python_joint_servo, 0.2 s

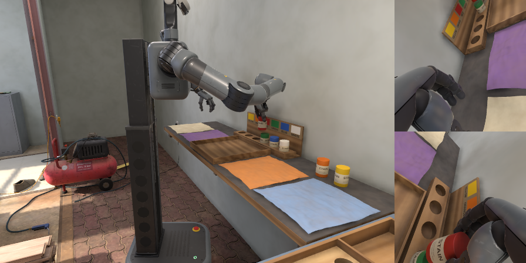R joints 51 34 -52 91 -106 59 134, 507 73 960, 26 0 -97, -6 100 -2, 37, tips 17 18 124, 26 71 125, 6 70 125, -14 43 56. L joints 42 141 -120 126 27 28 27, 220 519 936, 5 8 -100, -89 46 -1, 54, tips 17 -12 124, 27 -82 125, 6 -82 125, -13 -40 67. Torso joints 710. Base. Camera 190 -1204 1218, -2 97 -25, 100 2 -1
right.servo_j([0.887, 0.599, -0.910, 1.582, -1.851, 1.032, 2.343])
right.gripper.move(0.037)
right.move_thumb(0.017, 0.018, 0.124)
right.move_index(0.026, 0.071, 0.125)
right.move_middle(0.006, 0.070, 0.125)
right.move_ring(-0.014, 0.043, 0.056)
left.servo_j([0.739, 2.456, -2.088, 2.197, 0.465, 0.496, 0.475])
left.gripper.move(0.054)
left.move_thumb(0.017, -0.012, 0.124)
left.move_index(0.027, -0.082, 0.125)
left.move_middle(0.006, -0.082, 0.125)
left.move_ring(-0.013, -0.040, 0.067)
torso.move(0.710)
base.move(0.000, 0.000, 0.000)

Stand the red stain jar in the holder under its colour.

right.servo_j([0.914, 0.496, -0.947, 1.511, -1.868, 1.012, 2.317])
right.gripper.move(0.022)
right.move_thumb(0.019, 0.037, 0.120)
right.move_index(0.025, 0.062, 0.123)
right.move_middle(0.006, 0.062, 0.122)
right.move_ring(-0.013, 0.043, 0.056)
left.servo_j([0.739, 2.457, -2.089, 2.198, 0.465, 0.497, 0.475])
left.move_index(0.027, -0.083, 0.125)
